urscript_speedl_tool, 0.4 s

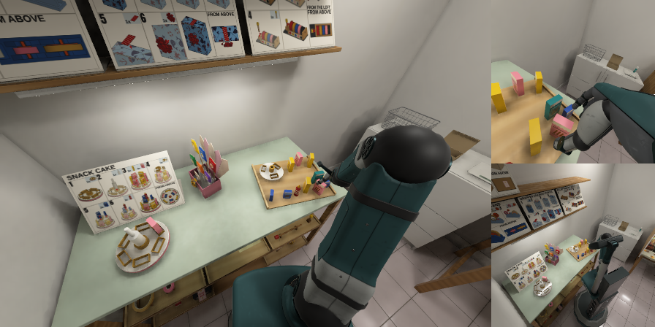R 397 635 532, -22 91 34, 84 0 54, 44, tips 15 6 124, 15 87 125, 6 43 74. Base. Head -3 45. Camera 786, 0 70 71, 100 0 0

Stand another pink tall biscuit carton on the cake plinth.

speedl(in_tool([-0.010, 0.002, 0.021, 0.00, 0.00, 0.00]), a=5)
rq_move(137)
set_thumb([0.000, 0.000, 0.000])
set_index([0.000, 0.000, 0.000])
set_middle([0.000, 0.000, 0.000])
set_base([0.000, 0.000, 0.000])
set_head([0.00, 0.00])
